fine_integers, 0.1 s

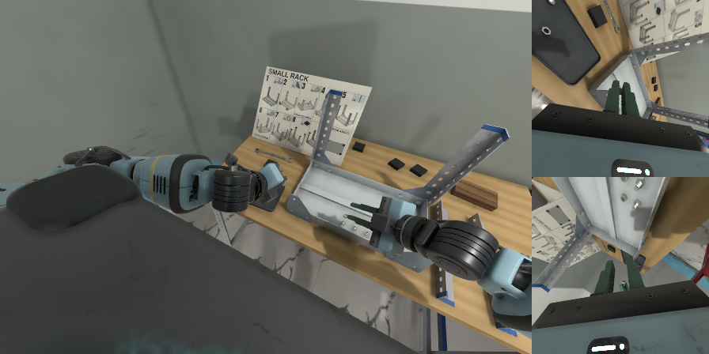R 477 -40 134, 41 70 -59, -75 -11 -65, 22. L 464 175 155, 78 -13 -61, 43 -59 68, 6. Base. Head 28 49. Camera 133 37 575, 58 31 -75, 47 -88 0
47739,-3966,13359,-18357,12121,587,2171,46418,17490,15497,22172,10260,10019,616,0,0,0,4939,8502

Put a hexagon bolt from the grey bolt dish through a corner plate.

47770,-3981,13386,-18354,12119,587,2171,45760,11530,15853,20109,10270,9782,8,-4,-21,0,4935,8502
